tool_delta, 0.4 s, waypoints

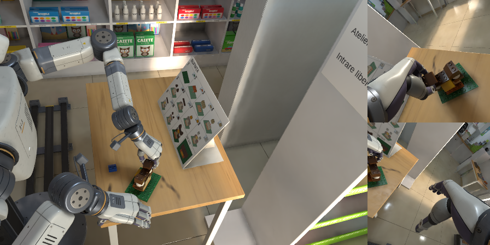R -67 768 357, 0 100 0, 97 0 25, 96, tips 15 -12 123, 21 106 124, 4 106 125, -13 107 122, -28 104 102. L -15 941 654, 0 100 3, -93 -1 37, 8, tips 17 -30 123, 16 -61 124, 6 -45 63, -10 -43 56, -22 -42 51. Base. Camera 1035, 9 72 68, 99 -12 0

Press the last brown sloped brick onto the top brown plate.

R500501500 L500502499501500500492t500483495i502518494m500500500r500500500l500500500 B500500500
